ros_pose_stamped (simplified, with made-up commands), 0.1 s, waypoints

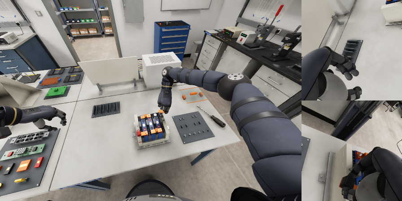R 522 -119 149, -3 2 -100, -98 20 3, 8, tips 15 30 124, 15 62 125, 7 45 62, -10 43 56, -22 42 50. L 393 401 243, -1 0 -100, -82 57 0, 19, tips 15 -30 124, 24 -64 125, 7 -64 125, -10 -40 66, -22 -39 60. Base. Camera 129 -3 677, 67 -4 -74, -5 -100 0
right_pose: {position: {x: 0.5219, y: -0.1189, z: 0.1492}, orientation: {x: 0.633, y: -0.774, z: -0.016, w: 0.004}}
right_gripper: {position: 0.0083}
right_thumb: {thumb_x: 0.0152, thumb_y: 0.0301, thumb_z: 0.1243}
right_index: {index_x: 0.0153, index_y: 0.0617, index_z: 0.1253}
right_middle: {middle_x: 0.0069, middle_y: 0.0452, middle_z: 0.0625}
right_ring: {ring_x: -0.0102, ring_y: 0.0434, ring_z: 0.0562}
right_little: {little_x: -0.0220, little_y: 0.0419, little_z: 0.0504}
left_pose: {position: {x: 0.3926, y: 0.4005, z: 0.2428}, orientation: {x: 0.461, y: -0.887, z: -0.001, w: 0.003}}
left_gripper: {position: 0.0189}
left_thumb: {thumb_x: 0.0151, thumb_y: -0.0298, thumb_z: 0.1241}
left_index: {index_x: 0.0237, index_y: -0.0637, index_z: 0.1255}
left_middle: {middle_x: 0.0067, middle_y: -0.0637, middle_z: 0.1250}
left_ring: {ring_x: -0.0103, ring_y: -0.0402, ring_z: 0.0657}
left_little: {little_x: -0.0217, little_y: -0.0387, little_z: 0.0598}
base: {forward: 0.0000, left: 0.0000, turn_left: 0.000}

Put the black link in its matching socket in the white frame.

right_pose: {position: {x: 0.5244, y: -0.1001, z: 0.1532}, orientation: {x: 0.725, y: -0.688, z: -0.011, w: 0.008}}
right_gripper: {position: 0.0000}
right_thumb: {thumb_x: 0.0162, thumb_y: 0.0448, thumb_z: 0.1202}
right_index: {index_x: 0.0173, index_y: 0.0479, index_z: 0.1213}
right_middle: {middle_x: 0.0068, middle_y: 0.0453, middle_z: 0.0632}
right_ring: {ring_x: -0.0103, ring_y: 0.0437, ring_z: 0.0561}
right_little: {little_x: -0.0216, little_y: 0.0420, little_z: 0.0503}
left_pose: {position: {x: 0.3922, y: 0.3995, z: 0.2423}, orientation: {x: 0.461, y: -0.887, z: -0.001, w: 0.003}}
left_gripper: {position: 0.0192}
left_thumb: {thumb_x: 0.0153, thumb_y: -0.0298, thumb_z: 0.1241}
left_index: {index_x: 0.0238, index_y: -0.0637, index_z: 0.1249}
left_middle: {middle_x: 0.0066, middle_y: -0.0621, middle_z: 0.1260}
left_ring: {ring_x: -0.0103, ring_y: -0.0401, ring_z: 0.0656}
left_little: {little_x: -0.0214, little_y: -0.0386, little_z: 0.0599}
base: {forward: 0.0001, left: 0.0000, turn_left: 0.000}
